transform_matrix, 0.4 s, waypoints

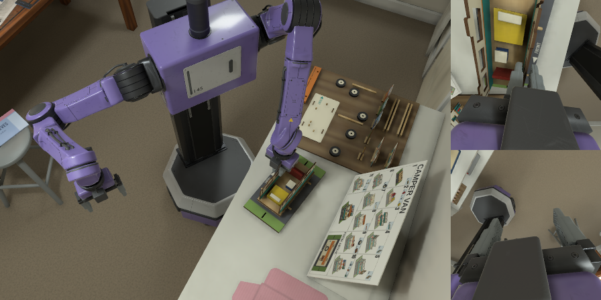R 330 -460 230, 0 0 -100, 0 -100 0, 94. L 442 75 110, 0 0 -100, -92 -39 0, 15. Base. Camera 900 -333 1298, -45 21 -87, 46 89 -3
right matrix: 1.000 0.002 0.000 0.330 0.002 -1.000 0.002 -0.460 0.000 -0.002 -1.000 0.230; gripper: 0.094
left matrix: 0.388 -0.922 -0.003 0.442 -0.922 -0.388 -0.005 0.075 0.003 0.004 -1.000 0.110; gripper: 0.015
base: 0.000 0.000 0.000

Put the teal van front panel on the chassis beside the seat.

right matrix: 1.000 0.002 0.001 0.330 0.002 -1.000 0.001 -0.460 0.001 -0.001 -1.000 0.230
left matrix: 0.411 -0.911 -0.001 0.455 -0.911 -0.411 -0.005 0.121 0.004 0.003 -1.000 0.146; gripper: 0.024
